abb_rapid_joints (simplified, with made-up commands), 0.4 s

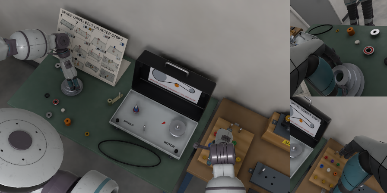R joints -7 74 19 125 61 -70 31, 520 -473 1116, 0 0 -100, 100 0 0, 119, tips 21 -14 152, 30 130 154, 6 130 155. L joints 84 53 -107 74 129 -71 -114, 602 365 850, -1 -1 -100, 50 86 -1, 61, tips 21 -17 153, 34 -95 155, 9 -100 155. Torso joints 565. Base. Camera -144 -411 2537, 45 20 -87, 48 -88 5
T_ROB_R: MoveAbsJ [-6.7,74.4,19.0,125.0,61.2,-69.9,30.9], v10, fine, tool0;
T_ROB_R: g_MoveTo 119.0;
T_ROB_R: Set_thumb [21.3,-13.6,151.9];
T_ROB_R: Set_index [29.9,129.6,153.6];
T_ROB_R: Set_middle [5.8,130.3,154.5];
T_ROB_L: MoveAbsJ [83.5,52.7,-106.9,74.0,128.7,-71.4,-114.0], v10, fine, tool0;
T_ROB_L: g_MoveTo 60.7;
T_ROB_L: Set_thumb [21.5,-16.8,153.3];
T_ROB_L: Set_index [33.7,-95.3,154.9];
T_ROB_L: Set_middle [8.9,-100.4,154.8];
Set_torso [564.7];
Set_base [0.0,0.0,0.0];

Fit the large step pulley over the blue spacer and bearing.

T_ROB_R: MoveAbsJ [-7.0,74.1,19.3,124.9,61.2,-70.0,30.6], v10, fine, tool0;
T_ROB_R: Set_thumb [21.2,-13.5,151.9];
T_ROB_L: MoveAbsJ [86.1,53.4,-106.2,78.4,127.4,-71.7,-110.0], v100, fine, tool0;
T_ROB_L: g_MoveTo 46.1;
T_ROB_L: Set_thumb [25.8,-62.1,141.1];
T_ROB_L: Set_index [31.5,-71.5,149.8];
T_ROB_L: Set_middle [8.0,-77.3,148.6];
Set_base [0.1,0.0,0.0];
